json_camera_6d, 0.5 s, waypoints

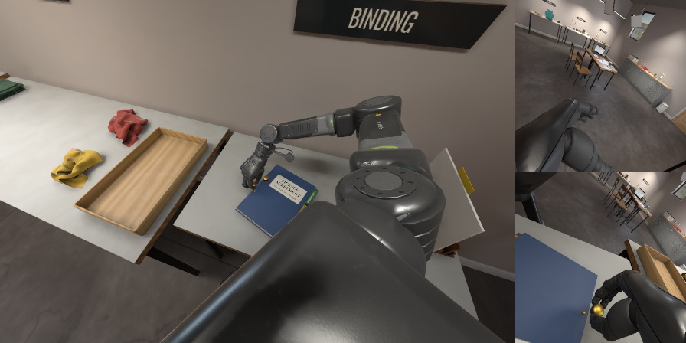R -12 51 714, -1 60 80, -73 55 -42, 14, tips 15 33 124, 24 59 125, 6 63 125, -10 43 55, -22 42 50. L -513 193 -67, -76 -8 65, 49 -73 48, 96, tips 15 12 123, 21 -106 124, 4 -106 125, -13 -107 122, -28 -104 102. Base. Head -41 53. Camera 1456, 0 -60 -80
{"right": {"position": [-0.012, 0.051, 0.714], "rotation": [0.689, 0.583, -0.432, -0.725, 0.549, -0.415], "gripper": 0.014, "thumb": [0.015, 0.033, 0.124], "index": [0.024, 0.059, 0.125], "middle": [0.006, 0.063, 0.125], "ring": [-0.010, 0.043, 0.055], "little": [-0.022, 0.042, 0.050]}, "left": {"position": [-0.513, 0.193, -0.067], "rotation": [-0.438, -0.679, -0.589, 0.486, -0.730, 0.481], "gripper": 0.096, "thumb": [0.015, 0.012, 0.123], "index": [0.021, -0.106, 0.124], "middle": [0.004, -0.106, 0.125], "ring": [-0.013, -0.107, 0.122], "little": [-0.028, -0.104, 0.102]}, "base": [0.000, 0.000, 0.000], "head": [-0.714, 0.923]}

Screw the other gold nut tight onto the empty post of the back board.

{"right": {"position": [-0.013, 0.059, 0.719], "rotation": [0.696, 0.576, -0.429, -0.718, 0.552, -0.423], "gripper": 0.000, "thumb": [0.016, 0.045, 0.121], "index": [0.023, 0.054, 0.123], "middle": [0.006, 0.056, 0.123], "ring": [-0.010, 0.042, 0.056], "little": [-0.022, 0.042, 0.050]}, "left": {"position": [-0.513, 0.192, -0.067], "rotation": [-0.439, -0.681, -0.586, 0.486, -0.728, 0.483], "gripper": 0.096, "thumb": [0.015, 0.012, 0.123], "index": [0.021, -0.106, 0.124], "middle": [0.004, -0.106, 0.125], "ring": [-0.013, -0.107, 0.122], "little": [-0.028, -0.104, 0.102]}, "base": [0.000, 0.000, 0.001], "head": [-0.711, 0.923]}
